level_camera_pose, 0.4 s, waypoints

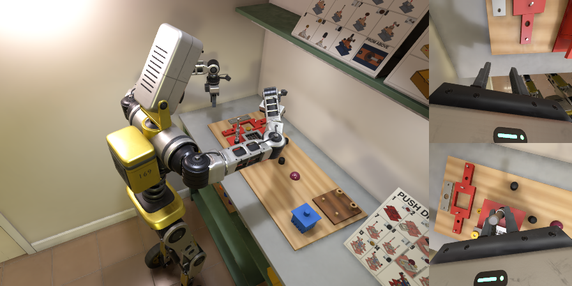R 295 789 1067, 25 90 35, 81 1 -59, 18. L -5 803 1244, 0 100 0, 15 0 -99, 42. Base. Camera 987, 0 66 75, 100 0 0
R574697517525590535581501441018 L499701561500600500515500401042 B500500500

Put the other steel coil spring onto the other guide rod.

R574697517525590535581501441038
